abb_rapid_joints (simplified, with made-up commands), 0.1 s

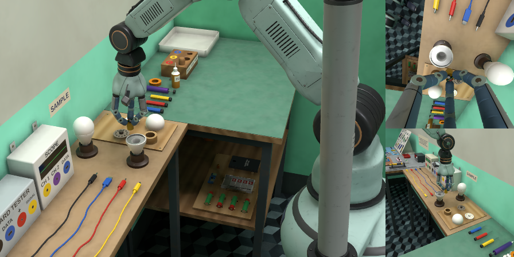R joints -4 33 91 -1 44 -1, 555 33 126, 9 0 -100, 99 9 8, 13, tips 0 -14 147, 12 8 148, -12 7 146. Torso joints 286. Camera -241 869 828, 48 -69 -54, -82 -57 0
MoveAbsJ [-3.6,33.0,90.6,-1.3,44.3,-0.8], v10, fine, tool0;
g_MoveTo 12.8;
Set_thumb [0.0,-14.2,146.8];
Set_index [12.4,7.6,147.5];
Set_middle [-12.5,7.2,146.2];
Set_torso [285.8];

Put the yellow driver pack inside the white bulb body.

MoveAbsJ [-5.1,30.0,96.4,-1.7,42.1,1.0], v300, fine, tool0;
g_MoveTo 0.0;
Set_thumb [0.0,-7.2,143.7];
Set_index [3.4,0.6,142.6];
Set_middle [-6.5,3.2,143.2];
